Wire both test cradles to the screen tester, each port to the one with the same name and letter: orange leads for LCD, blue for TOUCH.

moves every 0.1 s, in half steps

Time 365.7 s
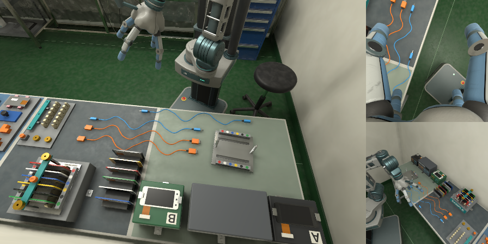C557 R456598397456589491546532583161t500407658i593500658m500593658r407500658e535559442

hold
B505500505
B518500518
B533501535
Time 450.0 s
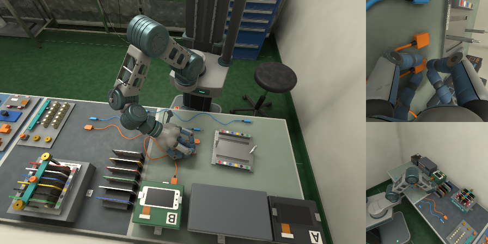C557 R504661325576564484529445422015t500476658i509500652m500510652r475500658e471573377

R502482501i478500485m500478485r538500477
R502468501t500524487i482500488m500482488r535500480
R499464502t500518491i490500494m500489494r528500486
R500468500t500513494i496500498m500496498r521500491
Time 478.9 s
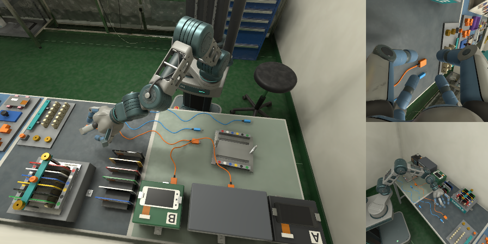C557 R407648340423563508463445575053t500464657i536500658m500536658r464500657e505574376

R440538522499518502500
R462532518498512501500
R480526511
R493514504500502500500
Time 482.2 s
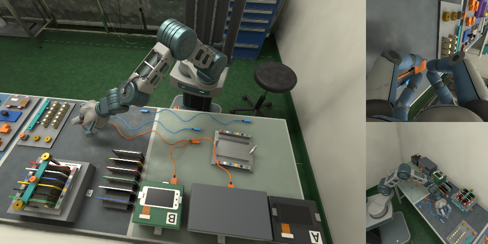C557 R391653353423563510466445576017t500476657i512500651m500512651r475500657e492577378

R519490493499496502500
R541484487500492500500
R566482479500484500500
R582488473502478501500
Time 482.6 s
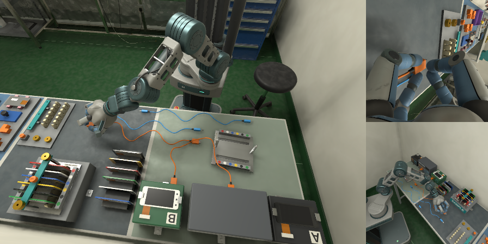C557 R402650350422562504460445573017t500476657i512500651m500512651r475500657e499574381

R596490469500474500500
R601490466501472498500
R601490466501472498500t500512495i495500498m500495497r520500490
R601492466500472500500t500511496i497500499m500497499r518500492
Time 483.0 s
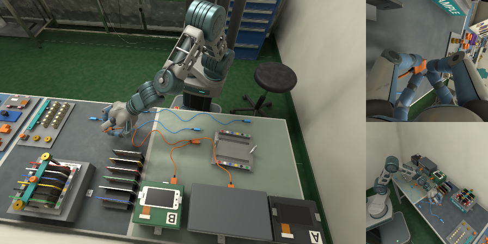C557 R423648342423563488445445563017t500476657i511500651m500511651r475500657e513567388

R603492467500470500500t500510497i499500500m500499500r516501493
R603492467501470498500
R601492466501472498500t500512495i496500498m500496498r520501491
R599492466502472499500t500511495i497500498m500497498r518501491
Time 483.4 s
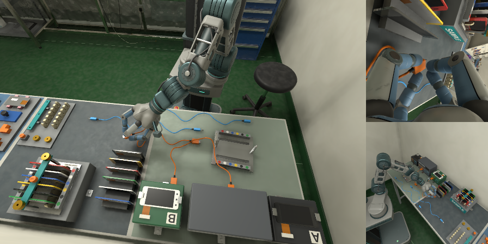C557 R445647335428563471433445550017t500476657i511500651m500511651r475500657e526563396

R599490466502470501500t500510495i499500499m500499499r517501492
R601490466500470500500t500511495i498500498m500498498r518501491
R601492466501470498500t500509496i499500500m500499500r517501493
R601492466501472498500i499500500r517501492
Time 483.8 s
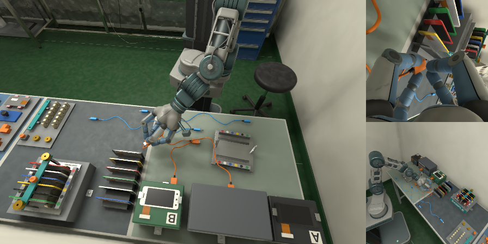C557 R468645327436563457423445533017t500476657i512500651m500511651r475500657e535561404

R601492466501472498500m500499500r517501492
R601490466500470500500r517501492e535500531
R599492466500470500500
R599490466500470500500
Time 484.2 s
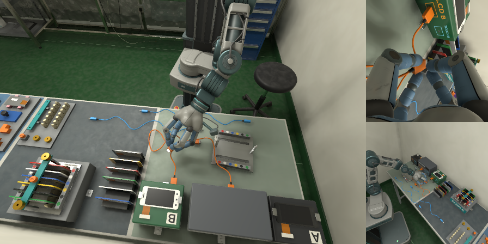C557 R490643320447563444418445516017t500476657i512500652m500512652r475500657e542560410

R600492464500470500500
R600492464501470498500
R601490466501470498500
R599490466500472500500
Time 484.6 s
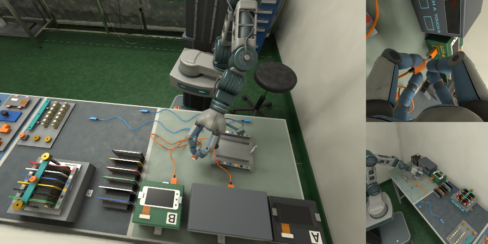C557 R512641312460564434416445497017t500476657i512500652m500512652r475500657e546560413

R599492466500470500500
R602492464500470500500
R600490464500470500500t500511495i497500498m500497498r519501491
R600492464500470500500t500510496i499500499m500499499r517501492
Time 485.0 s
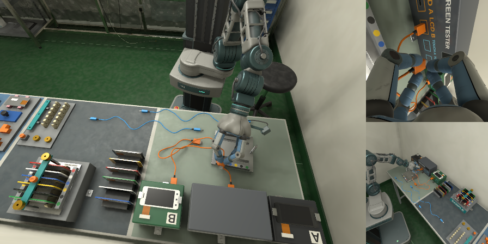C557 R534639304475564427419445479017t500476657i512500651m500511651r475500657e550560413

R598500463501470498500r517501492
R593508464501472498500t500509496r517501492
R573522469500478500500t500511496i497500499m500497499r519501491
R546536476500486500500r519501491
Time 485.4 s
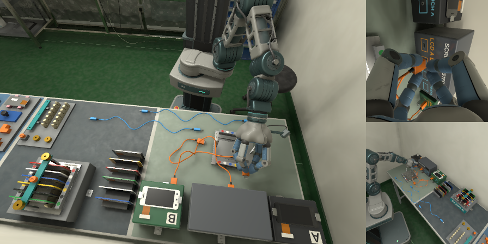C557 R552642297488564424424445465017t500476657i512500651m500511651r475500657e552562408

R523538484r519501491
R507528491499496498500t500509496i499500499m500499499r517501492e505514483
R501514498r517501492
Rr517501492
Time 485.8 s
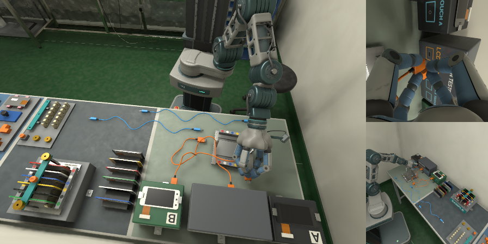C557 R554647296491564424425445463017t500475657i512500651m500511651r475500657e553564404

hold
R498500499
hold
hold
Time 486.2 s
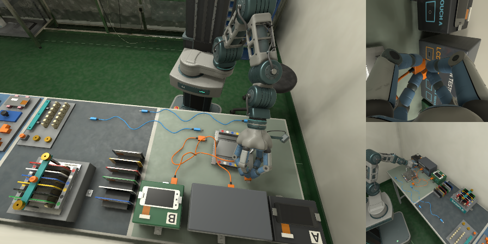C557 R554647295491564424425445463017t500475657i512500651m500511651r475500657e553564404

hold
R498500499
hold
hold
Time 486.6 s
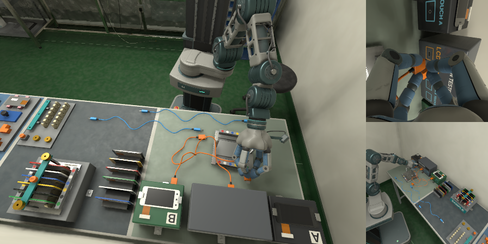C557 R553647295491564424425445463017t500475657i512500651m500511651r475500657e553564404

hold
hold
hold
hold
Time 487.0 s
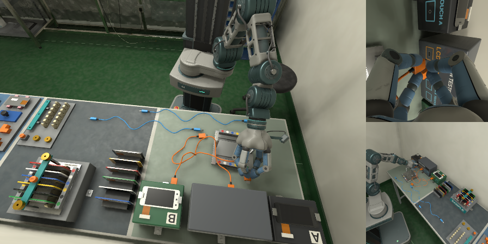C557 R553647295491564424425445463017t500475657i512500651m500511651r475500657e553564404

hold
hold
hold
hold
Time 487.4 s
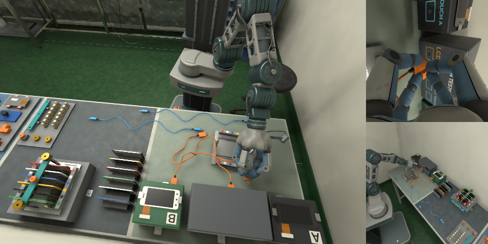C557 R553647295491564424425445463017t500475657i512500651m500511651r475500657e553564404

Rr517501492
Rr517501492
Rr517501492
Rr517501492
Rr517501492
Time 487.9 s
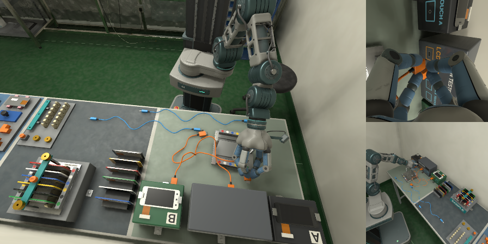C557 R553647295491564424425445463017t500475657i512500651m500511651r475500657e553564404

R499504496499500502500r517501492
R499514487501502502500r517501492
R498520479501502502500r517501492
R499520475r517501492
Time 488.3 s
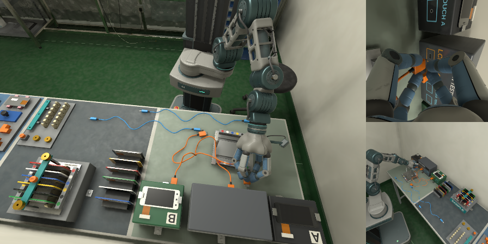C557 R553650292490564424425444463017t500475657i512500651m500511651r475500657e554566400

R498516479499502502500r517501492
R499510483r517501492
R500506485r517501492
R498500485r517501492
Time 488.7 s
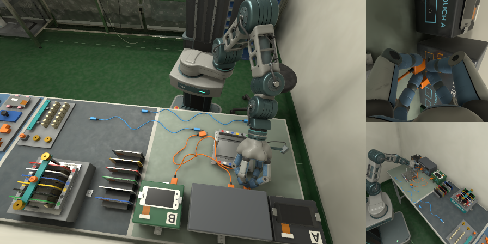C557 R553652288488564424425444464017t500475657i512500651m500511651r475500657e554568396

R498500487r517501492
R497500489r517501492
R499500489r517501492
R499500489r517501492
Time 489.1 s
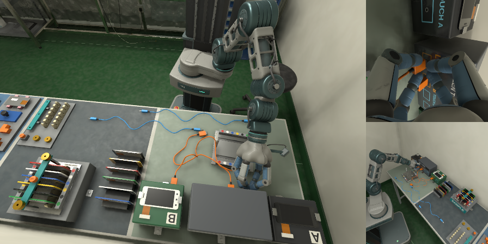C557 R553653286488564424425444464017t500475657i512500651m500511651r475500657e554569394

R499498489t500511496i497500499m500497499r519501491
Rt500513495i494500497m500494497r522501489
Rt500515493i491500495m500491495r526501486
Rt500517492i488500493m500488493r529501484
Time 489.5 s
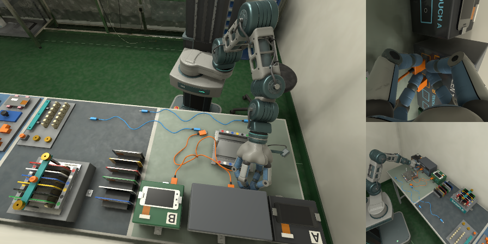C557 R553652286488564424425444464015t500476657i510500651m500510651r476500657e554569393

Rt500520490i486500491m500486491r531501481
Rt500530482i473500478m500473478r545501466
R500500494499500502500t500536475i466500468m500466467r551501454
R500500492499500504500t500536475i466500467m500466467r552501453
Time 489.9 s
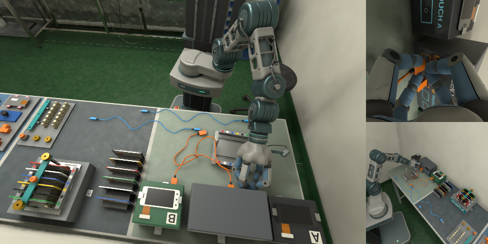C557 R553652286488565425426444463012t500477656i508500650m500508650r476500656e554569393

R499500489498500506500r552501453
R499500487498500506500r552501453
R500502485500500508500
R499502481
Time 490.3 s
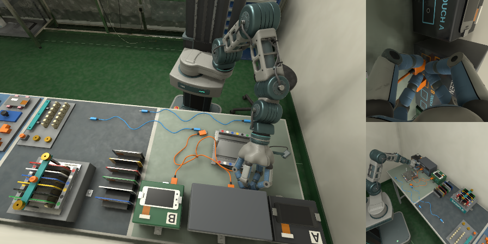C557 R553653285485565425429440463011t500478655i508500650m500508650r476500656e555570392

R496500478
R494500476496500499500t500535475r552500454
R495502474
hold
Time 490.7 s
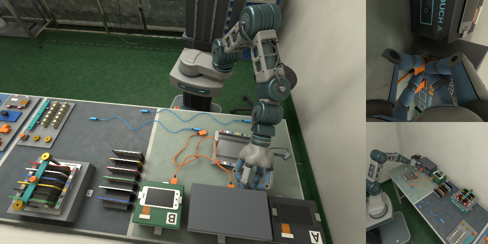C557 R553653284485565426429441463010t500479655i508500650m500508650r475500656e556571391

hold
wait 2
R497498481
R496498478
R496498476
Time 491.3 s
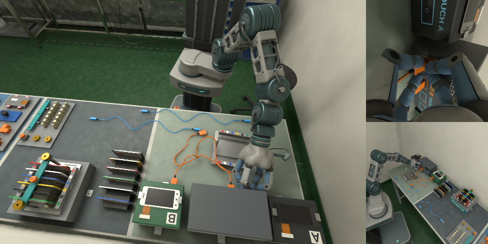C557 R553653284485565426429441462010t500479654i508500650m500508650r475500657e555571390

R496498478
R498498487
R499496498
R499496502
R499496502
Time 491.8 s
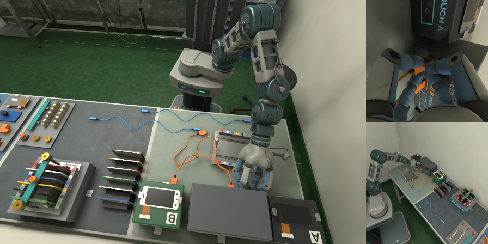C557 R553653284485564425429440463010t500479654i508500650m500508650r475500657e555570391

R498496499
R497496495
hold
R497498495
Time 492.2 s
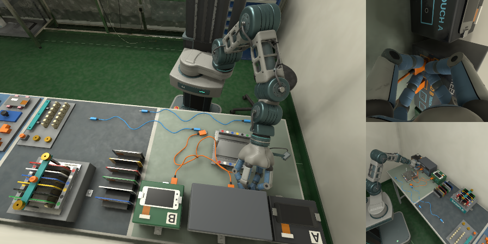C557 R553653284485564425429440463010t500479654i508500650m500508650r475500657e556570391

hold
hold
R500500500500500500500
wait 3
Rt500522487i478500482m500478482r537500476
R499498498t500504498i496500497m500496497r507500497
Rt500498500i502500500m500502500r498500500
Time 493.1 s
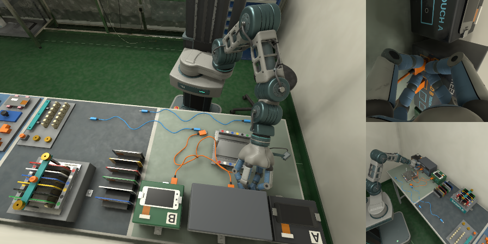C557 R553653284485564425429440463012t500478655i509500650m500508650r474500657e556570391

R499498498t500497500i504500500m500504500r497500500
Rt500492501i512500502m500513502r493500500
Rt500488502i518500505m500519505r491500500
Rt500486502i522500507m500522506r491500500
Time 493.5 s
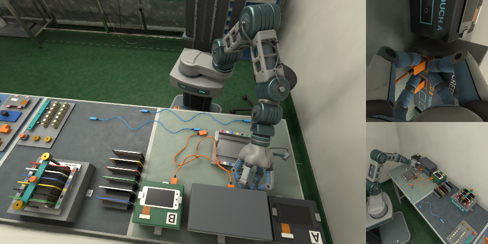C557 R553653284485564425429440463027t500470656i516500650m500516650r467500657e556570391

Rt500494502i525500508m500524508r496500500
Rt500500501i526500508m500525508r500500501
Ri527500508m500526508r502500500
R495496488i528500508m500527508
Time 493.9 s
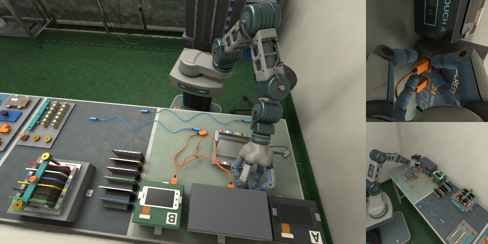C557 R554653286485565425429440462042t500464658i525500653m500525653r464500658e556570392

R494496490i529500507m500528507
R493492496i530500507m500529507
R494486507496498499500i530500506m500529506
R496478515496490499500i527500505m500527504
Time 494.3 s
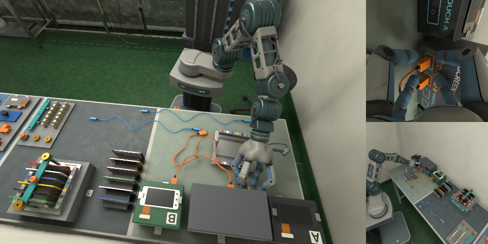C557 R553652288486564425429440462053t500465658i537500658m500537658r465500657e555569395

R498468522498480499500
R492466529501472498500i499500500m500516501
R482470534501464498500i484500498m500507501
R469478537501460498500i481500497m500491499
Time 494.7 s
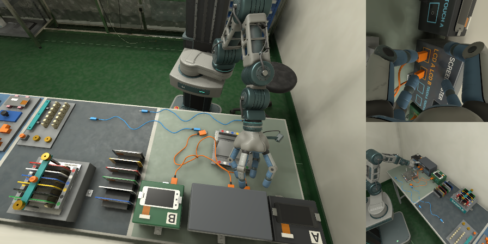C557 R552646294500563423437440450073t500465658i550500660m500556660r465500657e548563403

R455490535503460497500i486500497m500482498
R450500531503460497500m500482497
R446506528501458496500i496500499m500487498
R444506528501458496500
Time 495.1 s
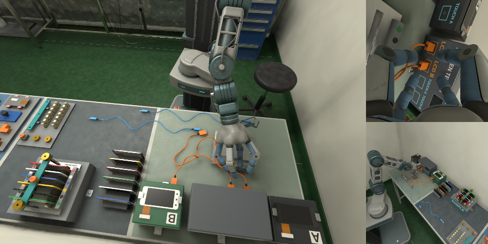C557 R542645301523564427453441434055t500465658i537500657m500539658r465500657e535560404

R443504525501460496500
R445504526501460496500
R444504528501458498500
R442504527501458498500
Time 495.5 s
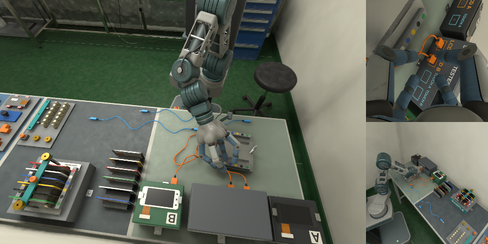C557 R531646306544564437473442423051t500466658i536500657m500536658r465500657e520561396

R444506528503458497500t500499500
R445506526501458496500
R445506526501460498500
R447506526502460499500e421530463
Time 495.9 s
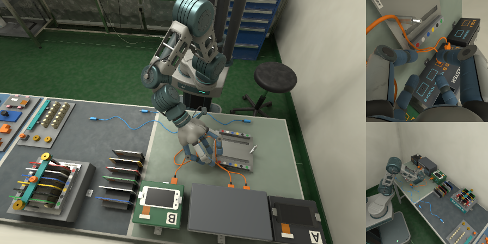C557 R520647312561564453496443418052t500465658i536500657m500536658r465500657e502565388

R447506526502460499500e421534463
R447506526502460499500e418538460
R445506526502460499500
R451510526502462499500
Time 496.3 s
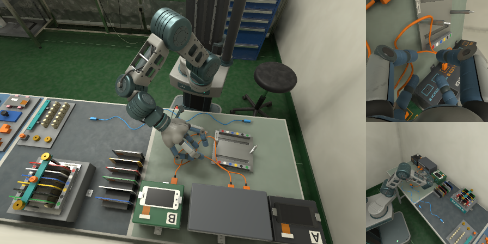C557 R509648319572564474520445419052t500465658i536500657m500536658r465500657e486572380

R464518523502470499500e433526471
R479524521501478498500e452516480
R493524519501486498500e474508490
R501520513
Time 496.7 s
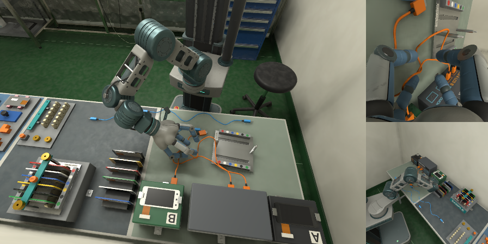C557 R503653323576564487533445424052t500465658i536500657m500536658r464500657e475576376

R502510507502498501500
hold
hold
R505500505500496500500
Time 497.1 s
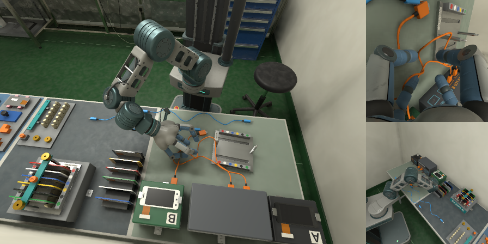C557 R504654324576564489535445424052t500465658i536500657m500536658r463500658e475576375

R509500511500488500500
R514500516500482500500r503500500e493498490
R517500519502476501500e489496487
R520500526502472501500r506500499e492500483
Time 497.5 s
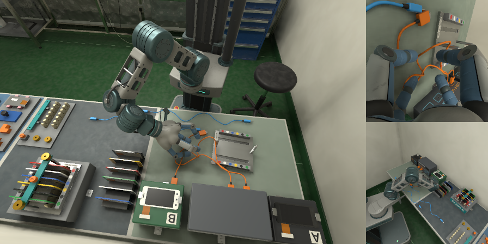C557 R506654327577564498544445429052t500465658i536500657m500536658r460500659e474576374

R525500528502470501500r508500498e495504480
R523500527502472499500r510500498e497506482
R520500524502476499500r513500497e496506484
R517502519502484499500r515500497e497504489
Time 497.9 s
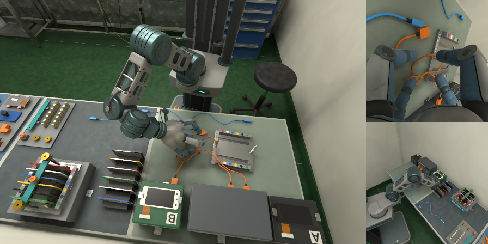C557 R509654332575565513558445439052t500465658i536500657m500536658r457500659e473577370

R515500515502490499500r516500496e498502493
Rr515500496
R505500505502498499500r512500497
hold
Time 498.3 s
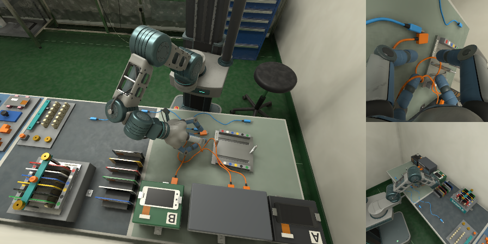C557 R511654334575564517560446442052t500465658i536500657m500536658r470500656e473577370

Rr504500499
Rr502500499
Rr501500500
R500498500r499500500
R490494499500502500500r498500501
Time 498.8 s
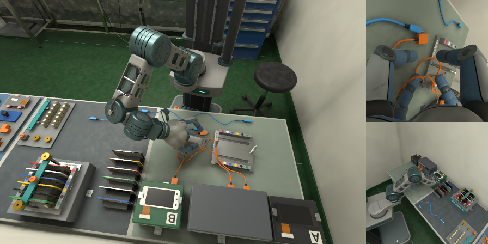C557 R511654334575564517560446441052t500465658i536500657m500536658r470500656e473577369

R478490498500504500500r498500501e479498507
R466482497500508500500r497500501e465496513
R460478501500508500500r497500501e457494521
R473478515500508500500r497500500e467482534
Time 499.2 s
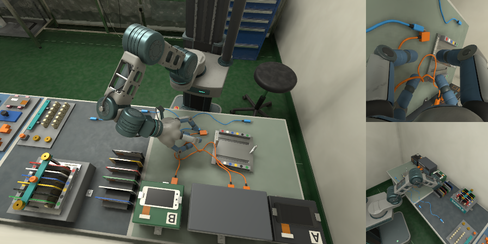C557 R505651333575564514558446439052t500465658i536500657m500536658r467500657e466576372

R490482528500510500500
R510500532500510500500r498500500
R523518527500508500500
R525522522500506500500
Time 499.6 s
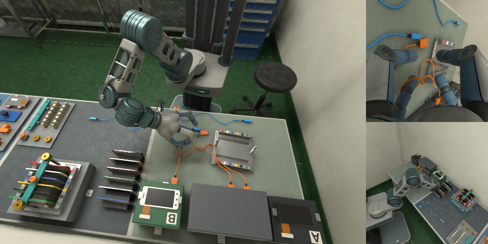C557 R505651339576564509553446435052t500465658i536500657m500536658r460500658e466570380

R520516518502504501500r505500499
R511510512r507500499
R507504506r509500498
Rr511500498
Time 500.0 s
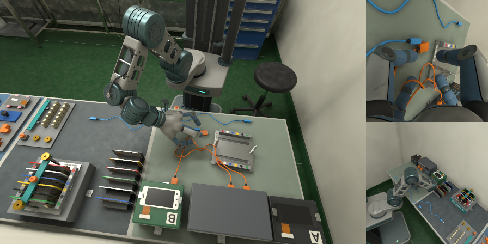C557 R508653340576565507552446434052t500465658i536500657m500536658r458500659e468569381

Rr512500498
R503500503t500493500i506500500m500506500r507500498
R502498494501502504500t500481500i518500500m500518500r493500498
R499496483501502511500t500471500i530500500m500529500r477500499
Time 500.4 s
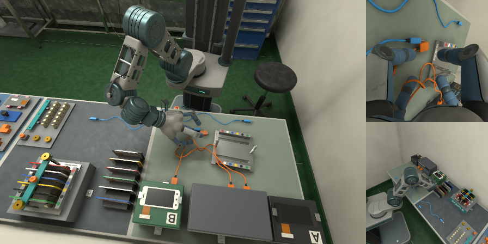C557 R508653340575566507553446434065t500458658i541500658m500541658r458500658e469568381

R496494470501502519500t500473500i529500500m500528500r468500498
R494494463499504525500r470500498
R495494465498504529500m500510499r487500499
R497494468497504532500r498500501
